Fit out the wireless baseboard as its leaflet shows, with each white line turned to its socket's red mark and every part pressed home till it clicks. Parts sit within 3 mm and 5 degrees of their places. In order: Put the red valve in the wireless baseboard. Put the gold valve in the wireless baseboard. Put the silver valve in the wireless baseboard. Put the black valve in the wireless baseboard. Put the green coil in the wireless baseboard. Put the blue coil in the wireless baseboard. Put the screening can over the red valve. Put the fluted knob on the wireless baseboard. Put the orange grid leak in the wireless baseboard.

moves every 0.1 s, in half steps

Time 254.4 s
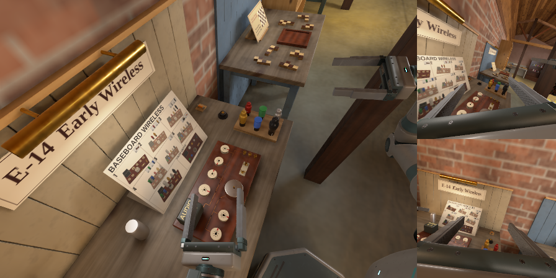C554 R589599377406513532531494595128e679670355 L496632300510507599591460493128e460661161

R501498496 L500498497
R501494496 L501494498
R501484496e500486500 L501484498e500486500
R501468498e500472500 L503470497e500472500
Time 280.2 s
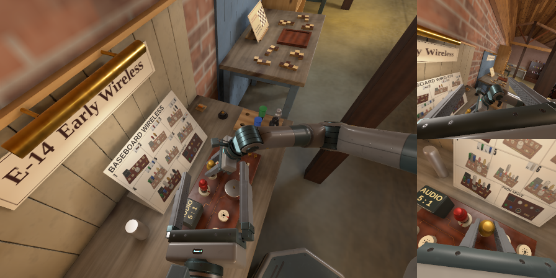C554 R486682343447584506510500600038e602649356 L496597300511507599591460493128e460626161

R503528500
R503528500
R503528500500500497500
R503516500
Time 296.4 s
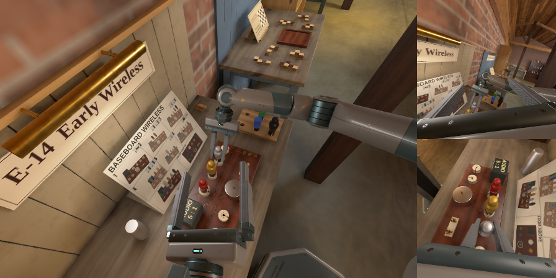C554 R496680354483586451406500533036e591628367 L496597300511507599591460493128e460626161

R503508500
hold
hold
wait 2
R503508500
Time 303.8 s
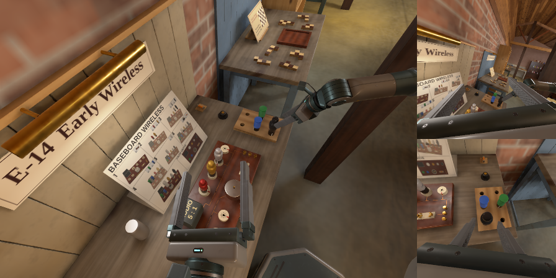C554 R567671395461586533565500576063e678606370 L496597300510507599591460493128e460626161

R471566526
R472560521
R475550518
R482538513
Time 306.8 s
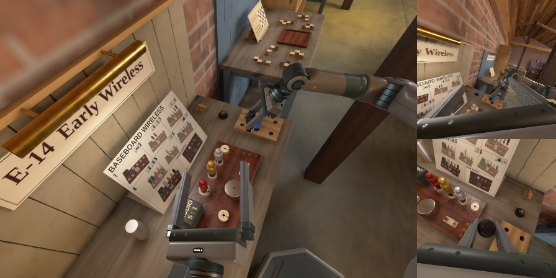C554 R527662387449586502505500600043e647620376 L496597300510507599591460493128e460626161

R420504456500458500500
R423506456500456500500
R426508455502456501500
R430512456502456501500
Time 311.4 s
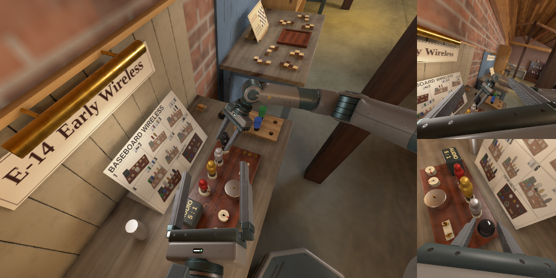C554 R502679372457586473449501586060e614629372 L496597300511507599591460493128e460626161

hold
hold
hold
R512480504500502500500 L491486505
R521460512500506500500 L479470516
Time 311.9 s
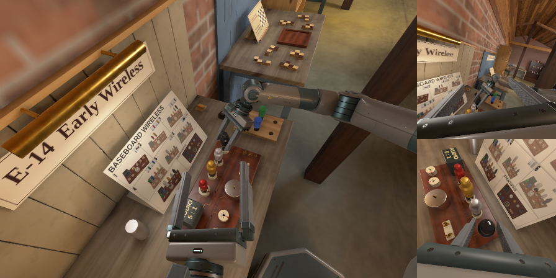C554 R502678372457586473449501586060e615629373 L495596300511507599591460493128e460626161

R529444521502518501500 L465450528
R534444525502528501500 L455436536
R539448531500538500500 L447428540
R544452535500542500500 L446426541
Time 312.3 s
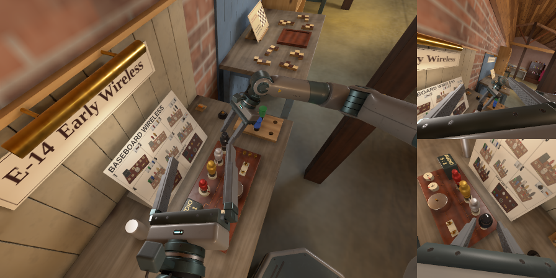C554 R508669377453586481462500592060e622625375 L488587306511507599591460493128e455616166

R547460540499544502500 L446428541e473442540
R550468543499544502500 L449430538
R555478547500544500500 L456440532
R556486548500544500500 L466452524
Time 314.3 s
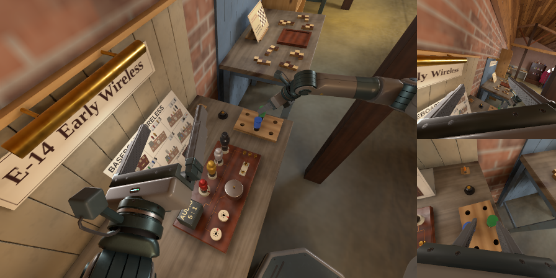C554 R555673418468586541579500561056e660620373 L476572316511507599591460493128e450603174

R523504516
R511502506500508500500
hold
hold
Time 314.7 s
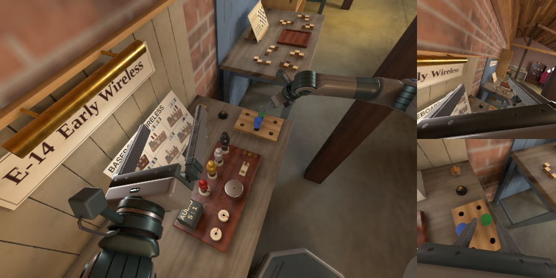C554 R558674421471586543583500555056e660621373 L476572316511507599591460493128e450603174

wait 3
L502498494
R499496494
hold
hold
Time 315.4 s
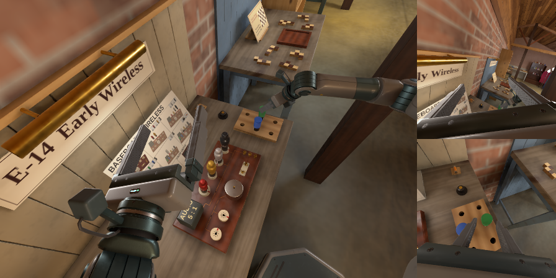C554 R558674420472586543583500555056e660621372 L476572315510507599591460493128e450603174

hold
hold
R492520509
R485540521
R479558529
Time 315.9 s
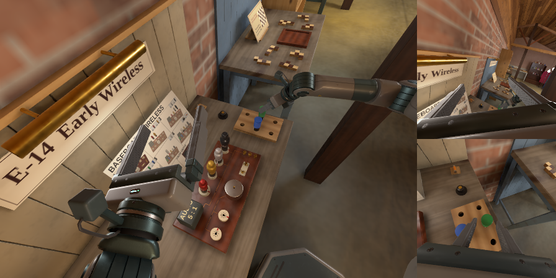C554 R557676421472586543583500555056e658622372 L476572315511507599591460493128e450603174

R481558531
R484548523
R489536517
R494518508
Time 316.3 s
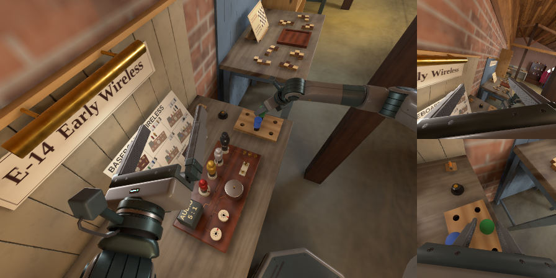C554 R553686427472586543583500555056e654627371 L476572315511507599591460493128e450603174

hold
hold
R501498498
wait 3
R500498497500500500460
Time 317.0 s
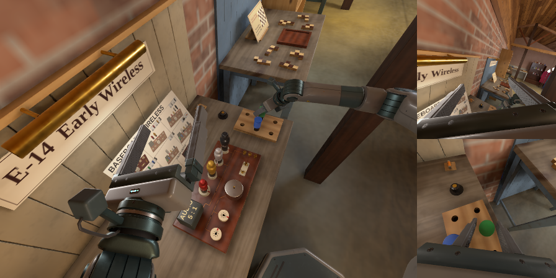C554 R553687428472586543583500555056e653628371 L476572315511507599591460493128e450603174

R500498497500500500460
R500498497500500500460
R501498498500500500490
R501490498500500500490
R501476498500500500490
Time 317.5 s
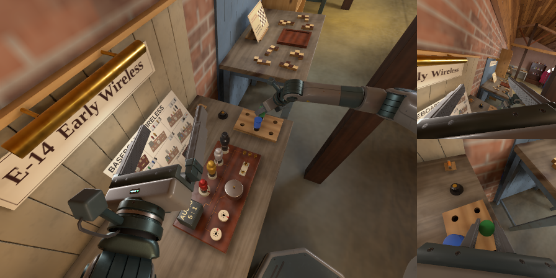C554 R553687427472586543583500555036e653628371 L476572315511507599591460493128e450603174

R500452497500498500500
R500428497500494500500
R496402492500484500500
R493384484500470500500
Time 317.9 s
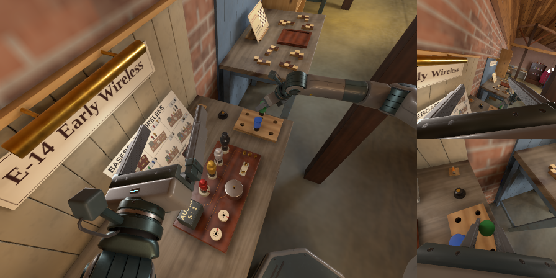C554 R553677427470586542581500558036e654623373 L476572315511507599591460493128e450603174

R483382461500458500500
R470396432500452500500
R457422404500452500500
R446450382500452500500 L501498496
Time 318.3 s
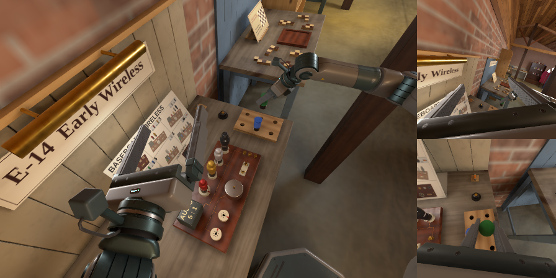C554 R548659418460586533564500577036e657616376 L477572315511507599591460493128e450603174

R445476371500452500500
R442494365499452502500
R443504364497450500500
R443508364497450500500e458518502
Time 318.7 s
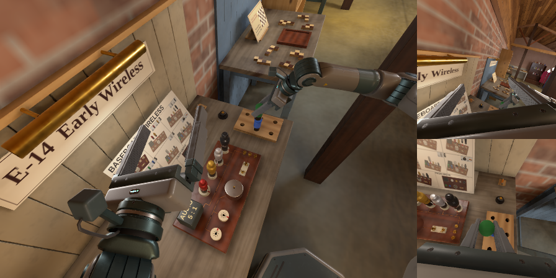C554 R538657396453586521539499592036e653617376 L476572315511507599591460493128e450603174

R444508365498452499500e453522501
R444508365500452500500
R444508365499452502500
R447510365499452502500
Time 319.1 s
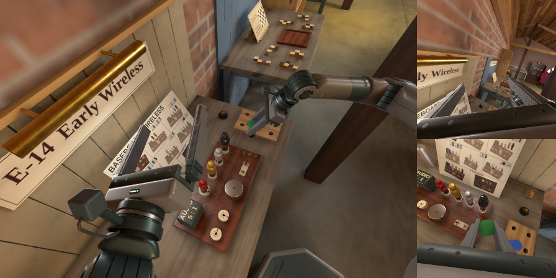C554 R528659373449586506511499599036e645622376 L476572315511507599591460493128e450603174

R447510365499452502500
R447508365500452500500
R447508365498452499500
R449508366498452499500
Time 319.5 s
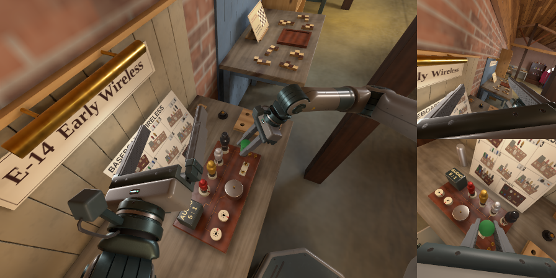C554 R518661350449586491482500598036e632627374 L476572315510507599591460493128e450603174

R449508366500452500500
R450508367500452500500
R452508366500452500500
R450508367499452502500
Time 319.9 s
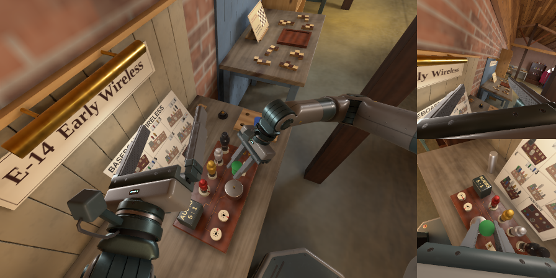C554 R509663327454586477455500589036e615632371 L476572315510507599591460493128e450603174

R453510367499452502500
R452510369499452502500
R452510369500452500500
R453514370500452500500
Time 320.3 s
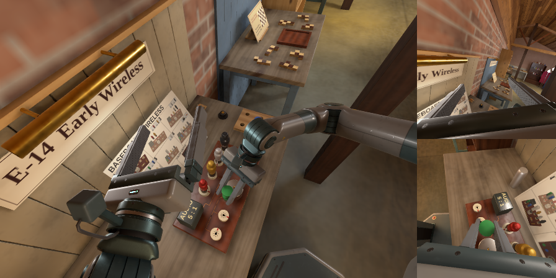C554 R500665304463586465431500572036e597635364 L476572315510507599591460493128e450603174

R456520377500454500500
R462528387500458500500
R470534409500464500500
R481538438499472502500
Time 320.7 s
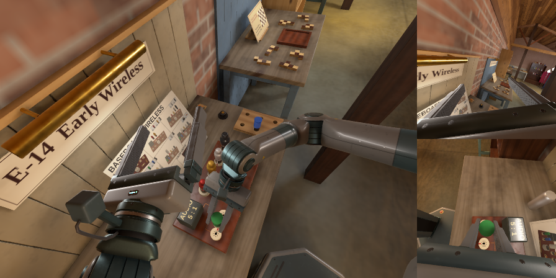C554 R492670284474586456415500552036e580637355 L476572315510507599591460493128e450603174

R492534465499480502500
hold
hold
R503498500
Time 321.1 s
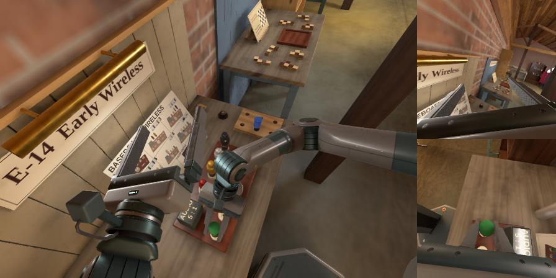C554 R491674280477586454410500544036e577639352 L476572315511507599591460493128e450603174

hold
hold
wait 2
R505498504
hold
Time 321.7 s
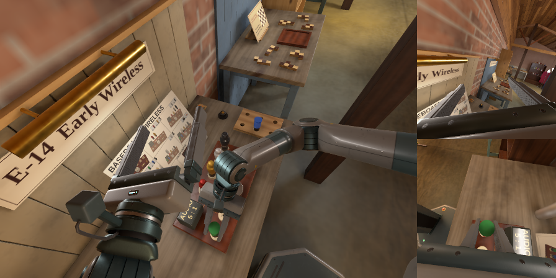C554 R491674280477586454410500544036e577638352 L476572315511507599591460493128e450603174

hold
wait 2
R503506500
R503514500
R503518500
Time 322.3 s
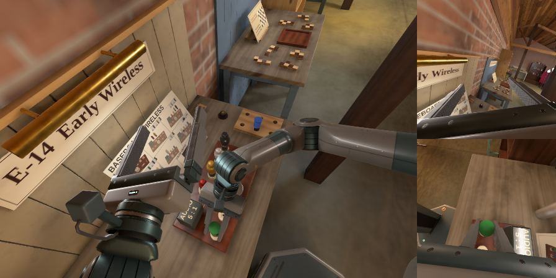C554 R491675280477586454410500544036e578639352 L476572315511507599591460493128e450603174

R503516500
R503512500
R503512500
R503510500
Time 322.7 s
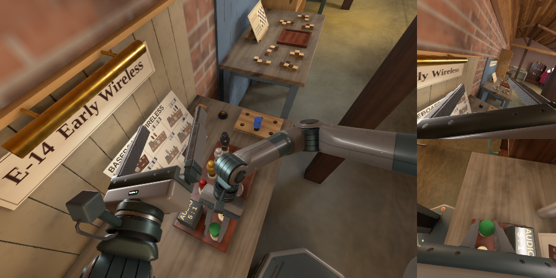C554 R491678280477586454410500544036e579640351 L476572315511507599591460493128e450603174

R503510500
hold
hold
hold
hold
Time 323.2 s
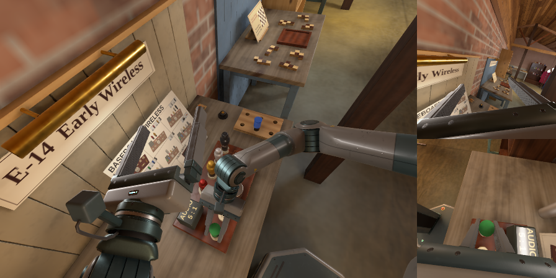C554 R491680280477586454410500544036e579641351 L476572315511507599591460493128e450603174

R503508500
R503518500
R503528500
R503528500
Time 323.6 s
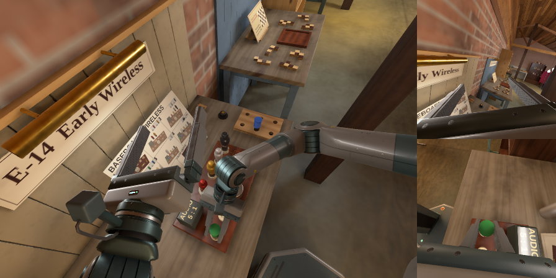C554 R491681280477586453410500544036e580642351 L476572315511507599591460493128e450603174

R504528501
hold
R503516500
R503504500
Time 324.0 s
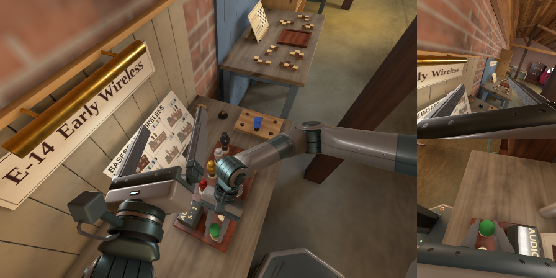C554 R491681280477585453410500544036e580642351 L477572315511507599591460493128e450603174

R503498500
R503492500
R503490500
hold
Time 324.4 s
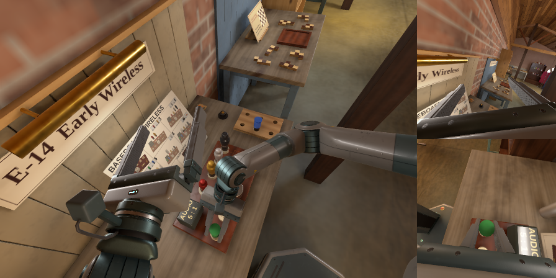C554 R491682280477586454410500544036e580642351 L476572315511507599591460493128e450603174

hold
R503490500500500500517
hold
hold
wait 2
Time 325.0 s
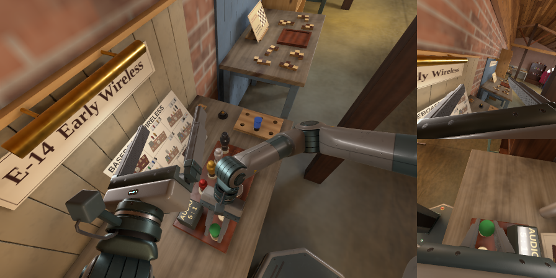C554 R491682280477586454410500544036e580642351 L476572315511507599591460493128e450603174

hold
hold
hold
hold
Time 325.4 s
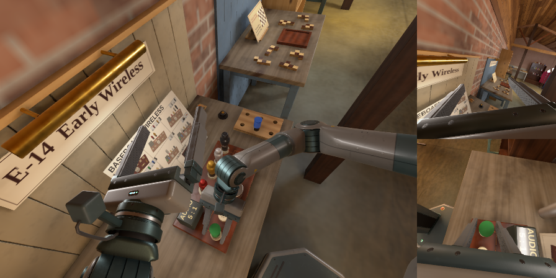C554 R491680280477586454410500544053e579641351 L476572315510507599591460493128e450603174

hold
hold
hold
hold
R508478512500502500500
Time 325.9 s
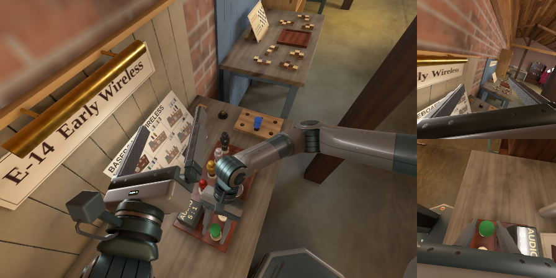C554 R491680280477586454410500544053e579641351 L476572315511507599591460493128e450603174

R514458524500508500500
R517440539500520500500
R520438545500532500500
R523442554500540500500
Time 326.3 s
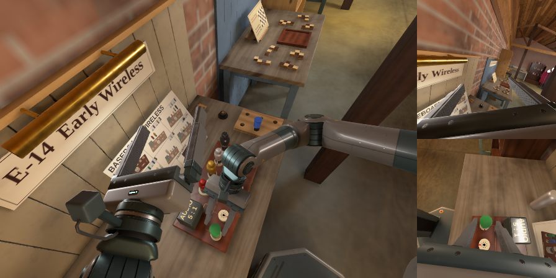C554 R493671287471586457417500556053e582638356 L476572315511507599591460493128e450603174

R525448561500544500500
R529456569500546500500
R531464574500548500500
R531474579500548500500
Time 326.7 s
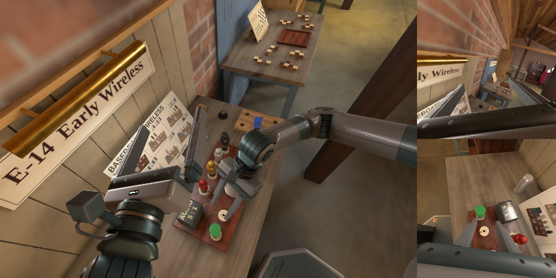C554 R498664299461586467436500577053e591636362 L476572315511507599591460493128e450603174

R533482580500546500500
R534490582500546500500
R534496582501546498500
R536500583501546498500
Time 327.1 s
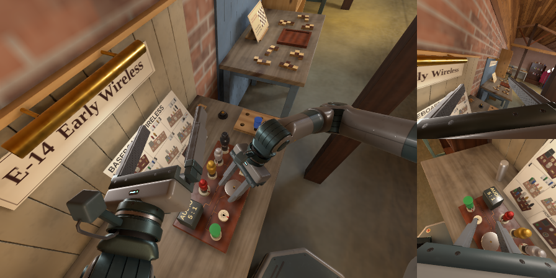C554 R504662313453586479459500591053e603635366 L476572315511507599591460493128e450603174

R537504581500546500500
R537508581500548500500
R537510581500548500500
R536510583501546498500
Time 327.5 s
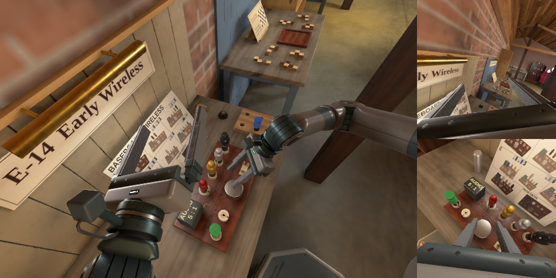C554 R510664327449586493487501599053e613636368 L476572315511507599591460493128e450603174

R537510581501546498500
R539510583501546498500
R539510583502548501500
R539508583502548501500
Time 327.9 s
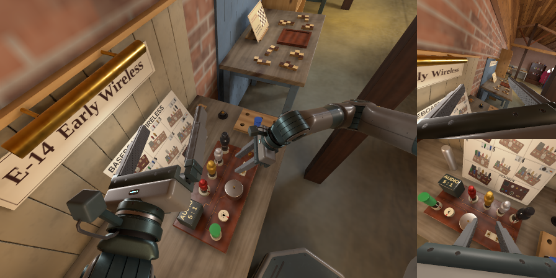C554 R516666340450586505511500599053e622636369 L476572315511507599591460493128e450603174

R540508581502548501500
R540508581501546498500
R540510581501546498500
R542510582501546498500
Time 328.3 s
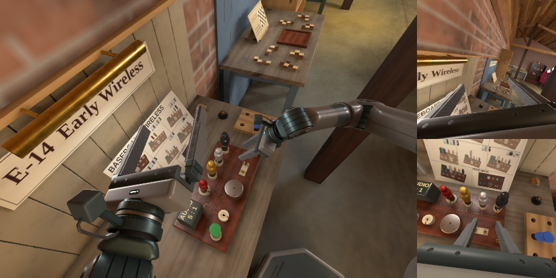C554 R522667354453586519539500592053e629637369 L476572315511507599591460493128e450603174

R540510581500548500500
R543510581500548500500
R543510581501548498500
R543508581501546498500
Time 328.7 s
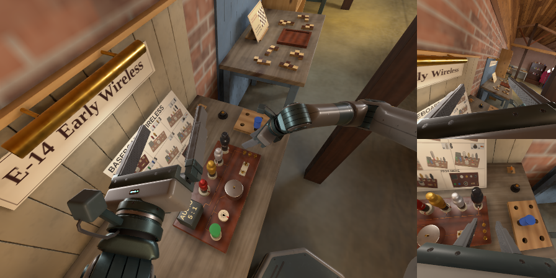C554 R530669369461586531563501578053e634637369 L476572315511507599591460493128e450603174

R543510581501546498500
R544508579502548501500
R544508579502548501500
R544508576502548501500
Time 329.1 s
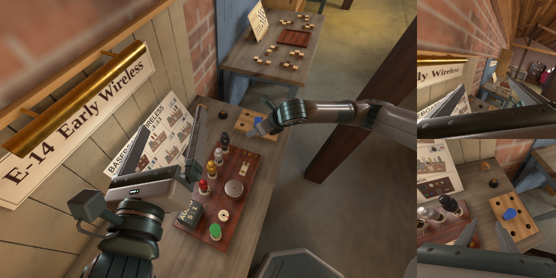C554 R538671385472586542584501554053e637637369 L476572315511507599591460493128e450603174

R544510576501546498500e501488508
R542510575501544498500e500476516
R540508571501542498500e501466521
R535504559500536500500e499466520
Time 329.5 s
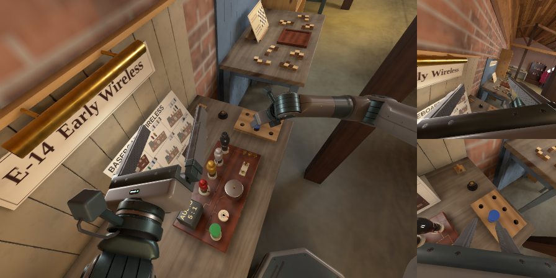C554 R545674398485587548595500530053e638634371 L476572315510507599591460493128e450603174

R528502545500530500500e497476513
R517500527
hold
hold
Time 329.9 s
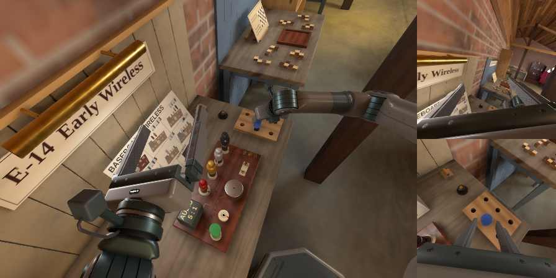C554 R548674402490587549598500520053e638630372 L476572315511507599591460493128e450603174

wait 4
R500498497
hold
hold
hold
R498518512
R497540523
R495558532
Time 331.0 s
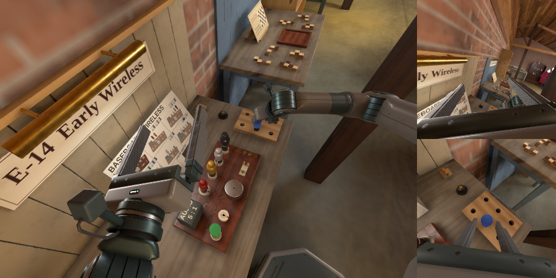C554 R547677404490587549598500520053e638631372 L476572315511507599591460493128e450603174

R494560533
R494550526
R496536520
R500518510
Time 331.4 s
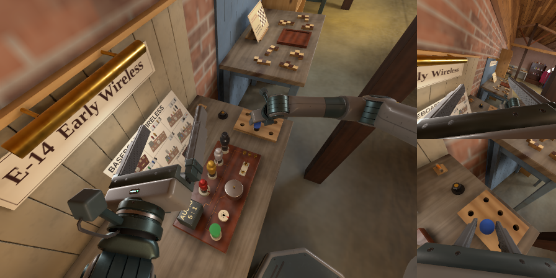C554 R546686409490587549598500520053e638634370 L476572315510507599591460493128e450603174

hold
hold
R501498498
hold
R501498498500502500460
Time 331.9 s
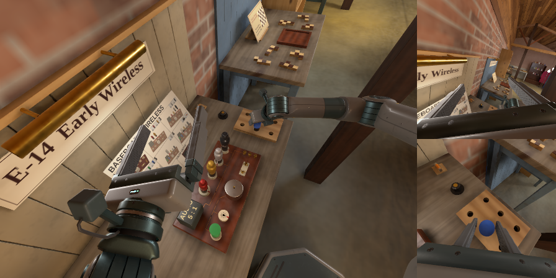C554 R546688410490587549598500520053e638634370 L476572315511507599591460493128e450603174

R501498498500502500460
R501498498500500500460
R501496498500500500490
R501494498500500500490
R501484498502500501490
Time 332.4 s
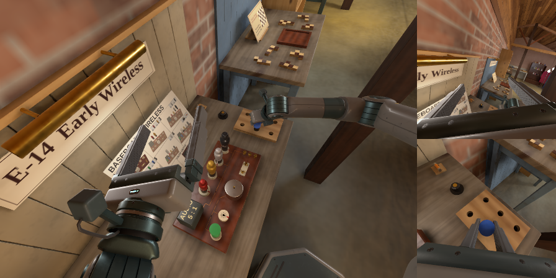C554 R546688410490587549598500520036e637634370 L476572315511507599591460493128e450603174

R500468497
R498448496500496500500
R496434489500488500500
R487432472500476500500
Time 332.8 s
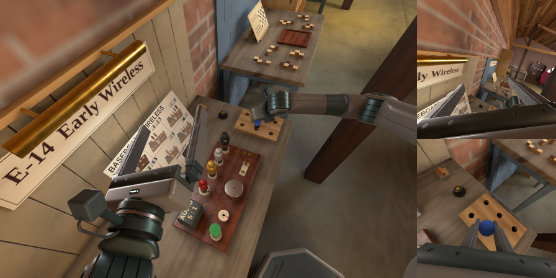C554 R546680410489586549598500522036e638632372 L476572315511507599591460493128e450603174

R479440452500464500500
R469454436500458500500
R465464428498454499500
R463474421498454499500
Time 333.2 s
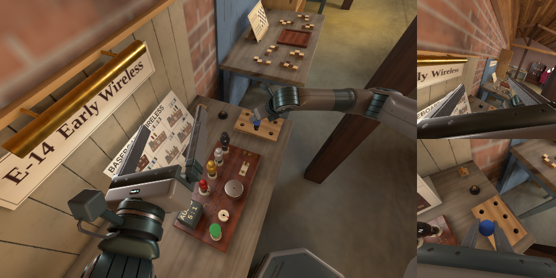C554 R541672400478586545590500544036e639628373 L476572315511507599591460493128e450603174

R463478419500454500500
R463482419500454500500
R463484419499454502500
R464484417499452502500
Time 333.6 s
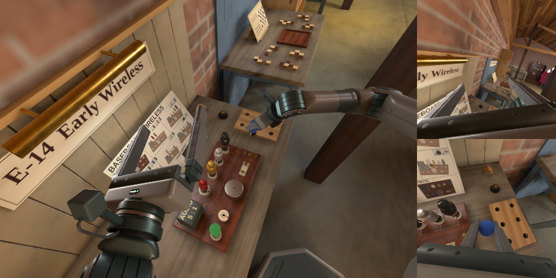C554 R534669387467586538574499567036e639627374 L476572315511507599591460493128e450603174

R464486414499452502500
R464486414500454500500
R464488414498454499500e476496504
R465488416498454499500
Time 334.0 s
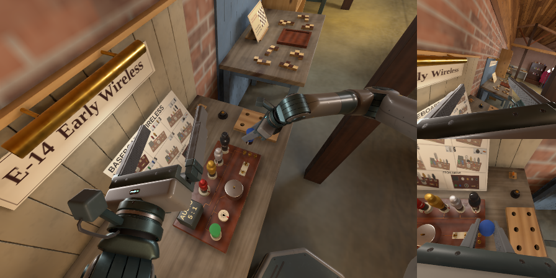C554 R527667372458586527553499585036e636627374 L476572315511507599591460493128e450603174

R467488417500452500500
R467486417499452502500
R467486414499454502500
R467486414499454502500
